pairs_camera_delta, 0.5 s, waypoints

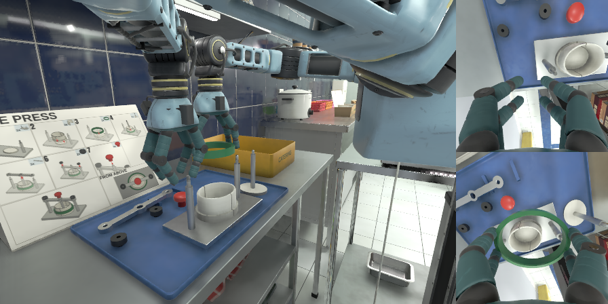R -39 -16 606, 2 97 26, 83 -16 53, 106, tips 20 -60 131, 19 62 131, -19 60 132, -19 -59 132. L -93 36 440, 2 96 27, 67 -22 71, 25, tips 19 21 131, 19 -21 131, -19 -21 131, -19 21 131. Base. Camera 310, -2 -97 -25

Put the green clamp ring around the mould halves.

R: position x=+10 y=+69 z=-37 rotation rx=-0.7 ry=-20.5 rz=-5.7 grip=-14 thumb thumb_x=-2 thumb_y=+39 thumb_z=+1 index index_x=+1 index_y=-63 index_z=-5 middle middle_x=+2 middle_y=-60 middle_z=-5 ring ring_x=+2 ring_y=+58 ring_z=-5 | L: position x=-25 y=+45 z=-18 rotation rx=-1.9 ry=-44.5 rz=-12.0 grip=+1 thumb thumb_x=+0 thumb_y=+0 thumb_z=+0 index index_x=+0 index_y=+0 index_z=+0 middle middle_x=+0 middle_y=+0 middle_z=+0 ring ring_x=+0 ring_y=+0 ring_z=+0 | base forward=+0 left=+0 turn_left=+0.0
